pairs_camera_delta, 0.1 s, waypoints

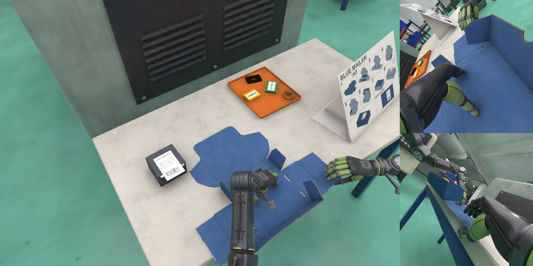R 500 175 1086, -70 47 53, -71 -42 -57, 45, tips 15 17 124, 21 77 125, 4 77 125, -12 77 122, -27 79 109. L 238 220 1065, 7 61 79, -78 53 -34, 96, tips 14 12 123, 21 -102 125, 3 -108 124, -13 -107 122, -28 -105 102. Base. Camera 989, -6 -63 -77

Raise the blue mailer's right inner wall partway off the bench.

R: position x=-6 y=-20 z=-18 rotation rx=+0.1 ry=+0.1 rz=+0.1 grip=-1 thumb thumb_x=+0 thumb_y=+0 thumb_z=+0 ring ring_x=+0 ring_y=+1 ring_z=+0 little little_x=+0 little_y=+0 little_z=+0 | L: position x=-2 y=+10 z=+8 rotation rx=-1.6 ry=-0.2 rz=-0.1 thumb thumb_x=+1 thumb_y=-2 thumb_z=+1 index index_x=+0 index_y=-2 index_z=-1 middle middle_x=+0 middle_y=+2 middle_z=+1 ring ring_x=+0 ring_y=+0 ring_z=+0 little little_x=+0 little_y=+0 little_z=+0 | base forward=+0 left=+0 turn_left=+0.0
